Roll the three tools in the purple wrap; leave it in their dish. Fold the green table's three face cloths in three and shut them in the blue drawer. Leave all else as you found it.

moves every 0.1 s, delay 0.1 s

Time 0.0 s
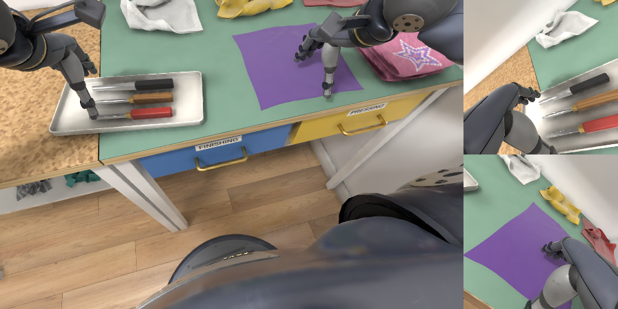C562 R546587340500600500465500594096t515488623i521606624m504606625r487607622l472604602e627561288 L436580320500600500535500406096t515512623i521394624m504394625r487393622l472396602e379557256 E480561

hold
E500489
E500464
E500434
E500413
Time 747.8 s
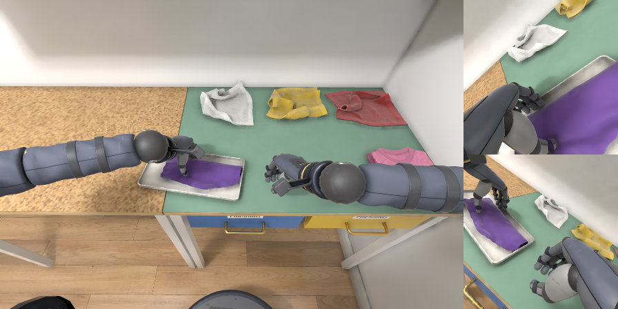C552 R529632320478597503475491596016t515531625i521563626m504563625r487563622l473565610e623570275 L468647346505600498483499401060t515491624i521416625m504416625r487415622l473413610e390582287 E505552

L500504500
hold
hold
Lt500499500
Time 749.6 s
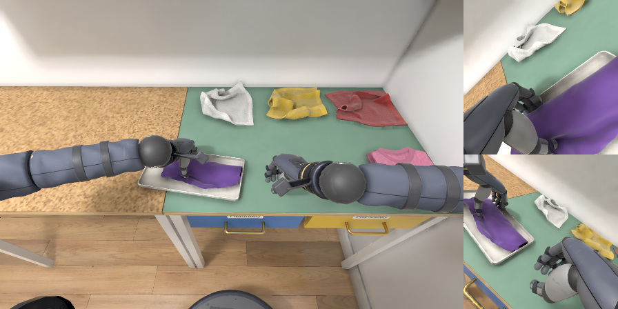C552 R529632320478597503475491596016t515531625i521563626m504563625r487563622l473565610e623570275 L468649346502600501483501401054t516492625i521423626m504423626r487424622l473424609e391583288 E505552

Lt502462492i499515497m501507497l500501500
Lm500509498r501504500
Lr501505499
Lt501465492i500518497m500510498l500501500
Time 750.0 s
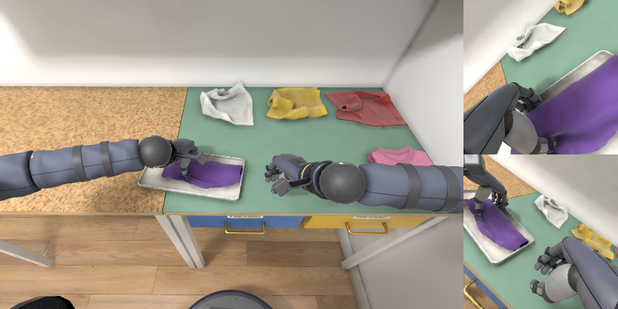C552 R529632320478597503475491596016t515531625i521563626m504563625r487563622l473565610e623570275 L468649346502600501483501401052t516488624i520421626m504421625r487422622l473424609e391583288 E505552

Lm500511498l500502500
Lt501465492i500519497
hold
hold
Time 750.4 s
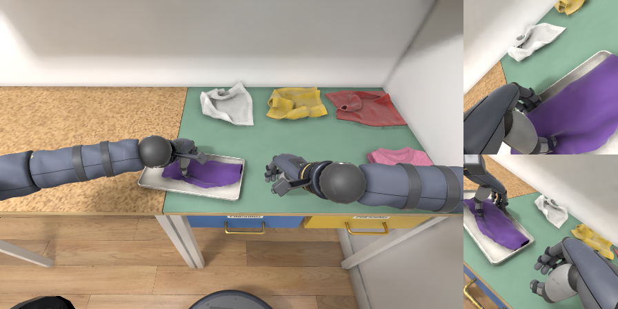C552 R529632320478597503475491596016t515531625i521563626m504563625r487563622l473565610e623570275 L468649346502600500483501401052t516488624i521421626m503421626r488423622l472426609e391583288 E505552

Lt501464491i500520496m501511497
L500500500
hold
hold
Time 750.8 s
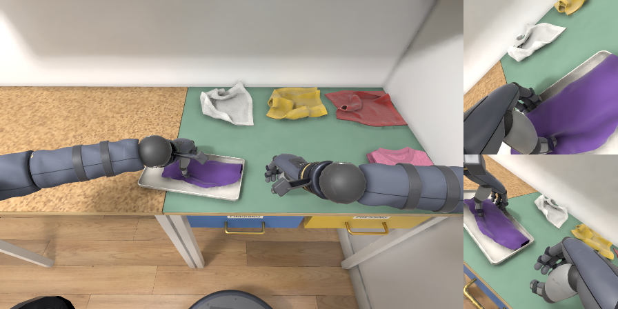C552 R529632320478597503475491596016t515531625i521563626m504563625r487563622l473565610e623570275 L468649346502600500483501401052t516488624i521421626m504421626r488423622l472426609e391583288 E505552

hold
Ll500501500
hold
hold
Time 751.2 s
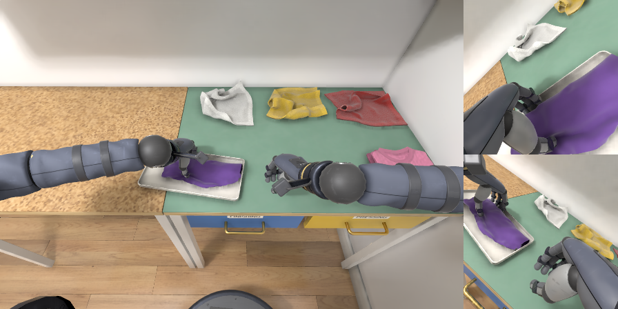C552 R529632320478597503475491596016t515531625i521563626m504563625r487563622l473565610e623570275 L468649346502600500483501401052t516488624i521421626m504421626r488423622l472427609e391583288 E505552

Lm500512497
hold
hold
hold
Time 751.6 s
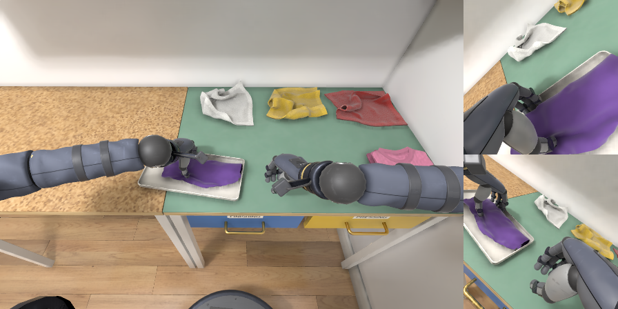C552 R529632320478597503475491596016t515531625i521563626m504563625r487563622l473565610e623570275 L468649346502600500483501401052t516488624i521421625m504421626r488423621l472427609e391583288 E505552

hold
hold
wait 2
L499499500
L499497500
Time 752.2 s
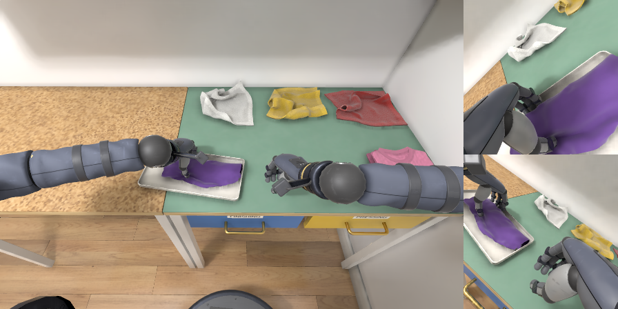C552 R529632320478597503475491596016t515531625i521563626m504563625r487563622l473565610e623570275 L468649346502600500483501401052t516488624i521421625m504421626r488423621l472427609e391583288 E505552

L499496501
L500495501
L499494500
L498495500
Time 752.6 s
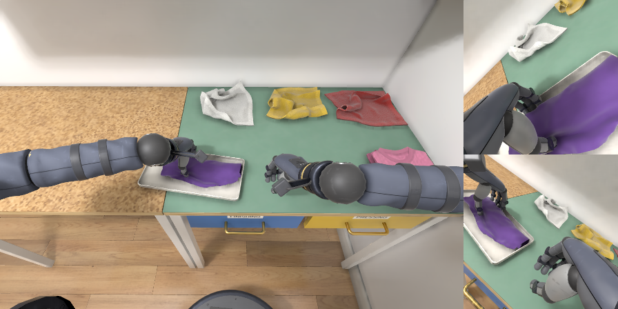C553 R529632320478597503475491596016t515531625i521563626m504563625r487563622l473565610e623570275 L468648346502600500483500401052t516488624i521421625m504421626r488423621l472427609e391582287 E505552

L498495501
L498496501
hold
L499498500
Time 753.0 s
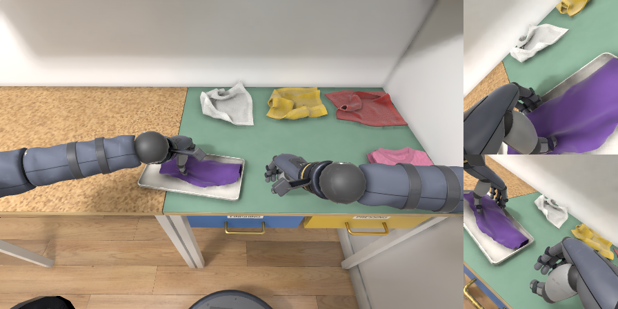C553 R529632320478597503475491596016t515531625i521563626m504563625r487563622l473565610e623570275 L467646346502600500483500401053t517488624i521420626m504421626r488423621l472427609e390582287 E505552

hold
hold
hold
hold
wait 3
